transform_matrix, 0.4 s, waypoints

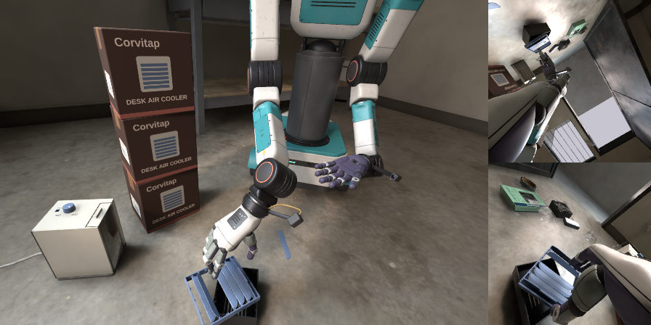R 578 -131 114, 0 0 -100, 71 -70 0, 80, tips 15 0 122, 21 95 122, 4 96 123, -12 96 120, -28 95 101. L 365 109 338, 47 -21 86, -61 62 49, 26, tips 56 -104 74, 27 -141 91, 5 -150 97, -18 -141 93, -40 -121 80. Camera 919 -44 575, -85 -19 -49, -24 97 5
right matrix: 0.704 0.710 0.000 0.578 0.710 -0.704 0.000 -0.131 0.000 0.000 -1.000 0.114; gripper: 0.080; thumb: 0.015 0.000 0.122; index: 0.021 0.095 0.122; middle: 0.004 0.096 0.123; ring: -0.012 0.096 0.120; little: -0.028 0.095 0.101
left matrix: 0.637 -0.611 0.471 0.365 0.753 0.624 -0.209 0.109 -0.166 0.488 0.857 0.338; gripper: 0.026; thumb: 0.056 -0.104 0.074; index: 0.027 -0.141 0.091; middle: 0.005 -0.150 0.097; ring: -0.018 -0.141 0.093; little: -0.040 -0.121 0.080

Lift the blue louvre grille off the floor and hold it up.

right matrix: 0.705 0.709 0.000 0.575 0.709 -0.705 0.000 -0.132 -0.001 0.000 -1.000 0.060; thumb: 0.015 -0.001 0.122; index: 0.021 0.095 0.121; middle: 0.004 0.095 0.123
left matrix: 0.637 -0.610 0.472 0.365 0.753 0.624 -0.209 0.109 -0.166 0.489 0.857 0.338; index: 0.027 -0.141 0.092; middle: 0.005 -0.149 0.097
